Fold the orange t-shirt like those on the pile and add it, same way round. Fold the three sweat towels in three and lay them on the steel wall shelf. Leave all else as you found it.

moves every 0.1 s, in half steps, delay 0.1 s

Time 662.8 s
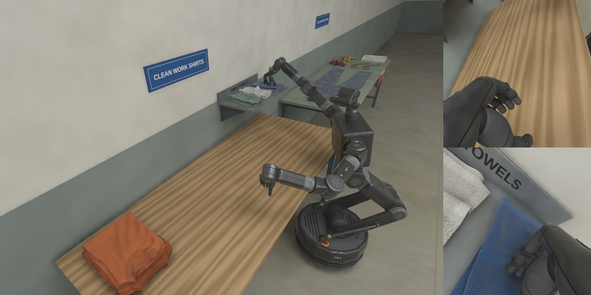C532 R588668770506600502429503570044t506482619i520540622m505542623r488600621l472549609e655658709 L548722502500600500487500401050t515486624i521421625m504420625r487420621l473418610e613697475

R509474498504500507500
R509472495505500509500
R509472492505500509500
R511474491505500509500
R511476491504498507500
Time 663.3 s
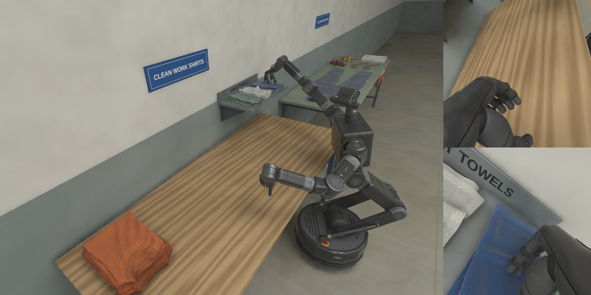C532 R589663769499600505429495570045t506482619i520541622m505543623r488601621l472549609e659659712 L548722502500600500487500401050t515486624i521421625m504420625r487420621l473418610e614697474

R512480492505498506500
R509484492504498505500
hold
hold
hold
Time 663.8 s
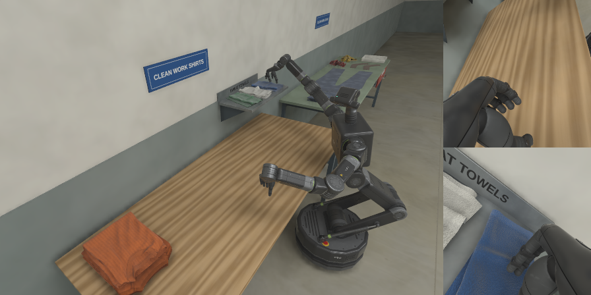C532 R591658768494599509429490569045t506482619i520541622m505543623r488601621l472549609e664660714 L548722502500600500487500401050t515486624i521421625m504420625r487420621l473418610e613697474

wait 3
R501498502
hold
R502498499
hold
hold
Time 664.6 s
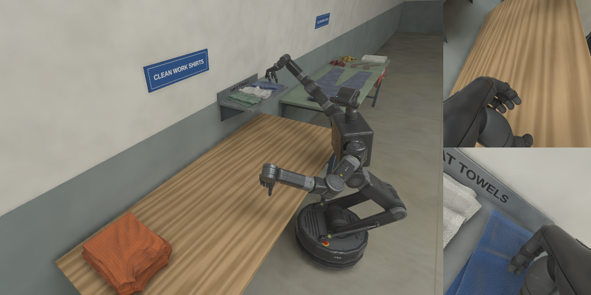C532 R591659768494599508429490569045t506482619i520541622m505543623r488601621l472549609e663660714 L548722502500600500487500401050t515486624i521421625m504420625r487420621l473418610e613697474

R507490496503500503500t508529506i501522505m499528503r500482501l498519502
R511482491504500507500t509525505i501540504m499539503r500485501l500535501
R517474486505498509500t508517504i501541503m500541502r500492500l500537499
R523468481506496510500t504497500i500538498m500530499r500507499l501527496
R531464471509496513500t501487500i500527498m500520500r500514499l500519494e545514519
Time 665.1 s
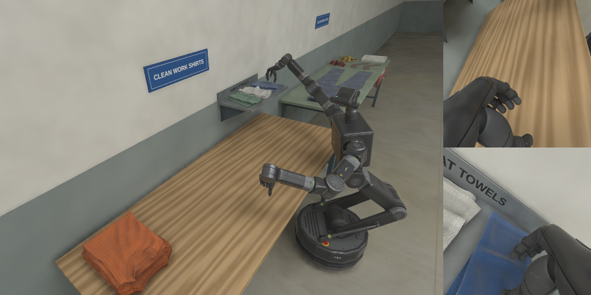C532 R592656767490599511429485569055t514506625i521573628m504578627r488587622l471580611e667661716 L548722502500600500487500401050t515486624i521421625m504420625r487420621l473418610e614697474

R540464463510494515500t500484498i500522497m500520499r500517500l501515494e558520522
R546472455512494514500i500512498m500513499r500512500l501511495
R548480454510494512500l501507496
R546486453508494512500
R543488452506492510500
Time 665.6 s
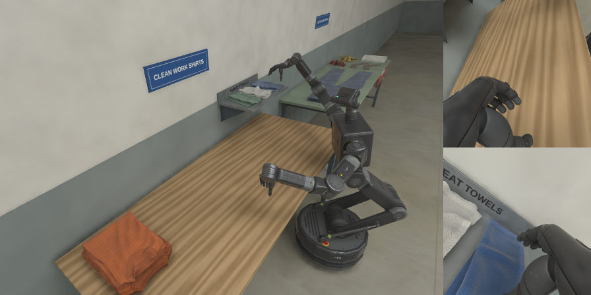C532 R601648757478595520428470563096t515489623i521606624m504606625r487606622l472602603e680667721 L548722502500600500487500401050t515486624i521421625m504420625r487420621l473418610e613697475

R544490450506492508500
R544490450506494508500
R544494450506494508500
R545498448506492508500
R545504448505492509500
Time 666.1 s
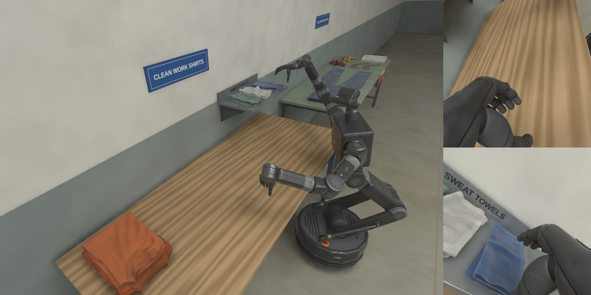C532 R612646745469592525428460556096t515488623i521606624m504606625r487607622l473602604e690675723 L548722502500600500487500401050t515486624i521421625m504420625r487420621l473418610e613697475

R542508448505492509500
R541514449505494509500
R538518449504494507500
R537522450502492506500
R534524450504492505500
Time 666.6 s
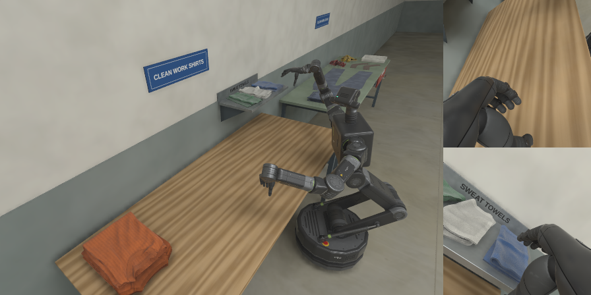C532 R622649731460587527428451550096t515488623i521606624m504606625r487607622l473602604e699683724 L548722502500600500487500401050t515486624i521421625m504420625r487420621l473418610e613697475

R531528450505492506500
R529530451504494507500
R525532452502494506500
R524536454501494504500
R519542455501492504500
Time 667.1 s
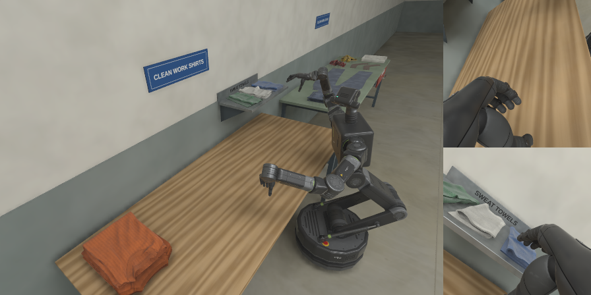C532 R629657719453584528428445543096t515488623i521606624m504606625r487607622l473602604e706692724 L548722502500600500487500401050t515486624i521421625m504420625r487420621l473418610e613697475

R516544457501494504500
R512542461503494503500
R508536469
R506532476501496502500
R504526480
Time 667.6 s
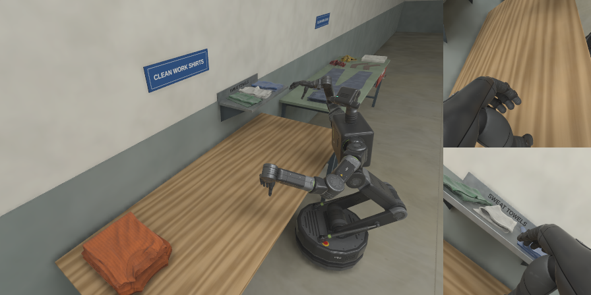C532 R632667708449581528428442539096t515488623i521606624m504606625r487607622l473602604e713700721 L548722502500600500487500401050t515486624i521421625m504420625r487420621l473418610e613697475

R504518486500498503500
R502512490
hold
hold
hold
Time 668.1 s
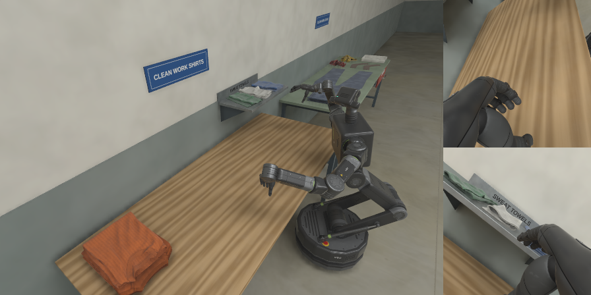C532 R633672705447581527429441537096t515488623i521606624m504606625r487607622l473602604e716704720 L548722502500600500487500401050t515486624i521421625m504420625r487420621l473418610e613697475

hold
hold
hold
hold
hold
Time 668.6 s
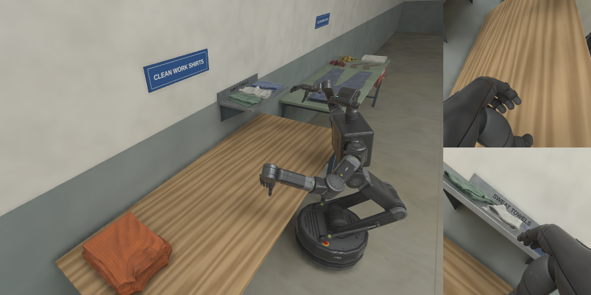C532 R633672705447581527429441537096t515488623i521606624m504606625r487607622l473602604e716704720 L548722502500600500487500401050t515486624i521421625m504420625r487420621l473418610e613697475

hold
hold
hold
hold
hold
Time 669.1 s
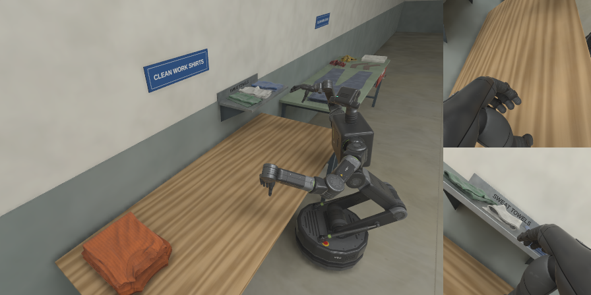C532 R633672705447581527429441537096t515488623i521606624m504606625r487607622l473602604e716704720 L548722502500600500487500401050t515486624i521421625m504420625r487420621l473418610e613697475

done
